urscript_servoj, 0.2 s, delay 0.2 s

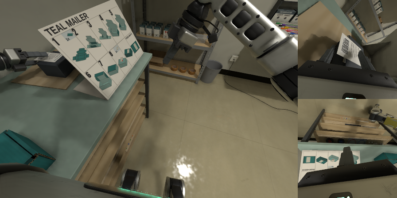R joints 80 13 -60 72 89 -96 136, 503 14 154, -8 41 -91, -98 -19 0, 0. L joints 50 78 -63 48 -17 48 -48, 523 617 85, 87 -28 -40, 1 -81 59, 71. Torso joints 348. Base. Head 10 51. Camera 115 13 395, 62 11 -78, 17 -98 0
servoj([1.3898, 0.2244, -1.0398, 1.2525, 1.5496, -1.6685, 2.3691]) # right
rq_move(255) # right
servoj([0.8778, 1.3655, -1.0993, 0.8418, -0.2978, 0.8421, -0.8355]) # left
rq_move(90) # left
set_torso([0.348])
set_base([0.000, 0.000, 0.0000])
set_head([0.1737, 0.8907])

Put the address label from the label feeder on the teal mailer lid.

servoj([0.9532, 1.3551, -1.0964, 0.7787, -0.3798, 0.9068, -0.7795]) # left
rq_move(128) # left
set_head([0.1764, 0.8901])
